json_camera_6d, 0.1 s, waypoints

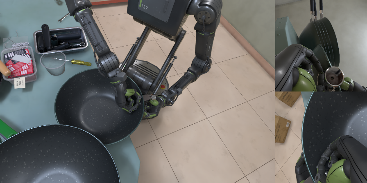R 7 55 768, 79 33 52, -45 89 11, 0, tips 17 39 106, 19 51 107, 7 44 68, -10 41 61, -22 40 55. L 12 55 770, -78 -31 -55, -2 -86 52, 0, tips 18 -36 106, 19 -58 107, 6 -45 65, -10 -41 58, -22 -41 53. Camera 750, 16 -53 -83
{"right": {"position": [0.007, 0.055, 0.768], "rotation": [0.422, 0.322, -0.848, -0.447, 0.887, 0.114], "gripper": 0.000, "thumb": [0.017, 0.039, 0.106], "index": [0.019, 0.051, 0.107], "middle": [0.007, 0.044, 0.068], "ring": [-0.010, 0.041, 0.061], "little": [-0.022, 0.040, 0.055]}, "left": {"position": [0.012, 0.055, 0.770], "rotation": [0.629, -0.410, -0.660, -0.017, -0.856, 0.516], "gripper": 0.000, "thumb": [0.018, -0.036, 0.106], "index": [0.019, -0.058, 0.107], "middle": [0.006, -0.045, 0.065], "ring": [-0.010, -0.041, 0.058], "little": [-0.022, -0.041, 0.053]}}

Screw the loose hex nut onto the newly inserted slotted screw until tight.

{"right": {"position": [0.008, 0.055, 0.769], "rotation": [0.419, 0.324, -0.848, -0.444, 0.888, 0.119], "gripper": 0.000, "thumb": [0.018, 0.041, 0.105], "index": [0.019, 0.049, 0.107], "middle": [0.007, 0.044, 0.068], "ring": [-0.010, 0.041, 0.061], "little": [-0.021, 0.040, 0.054]}, "left": {"position": [0.012, 0.056, 0.769], "rotation": [0.607, -0.603, -0.518, -0.167, -0.734, 0.659], "gripper": 0.000, "thumb": [0.018, -0.038, 0.105], "index": [0.019, -0.055, 0.106], "middle": [0.006, -0.045, 0.065], "ring": [-0.010, -0.041, 0.058], "little": [-0.022, -0.042, 0.052]}}
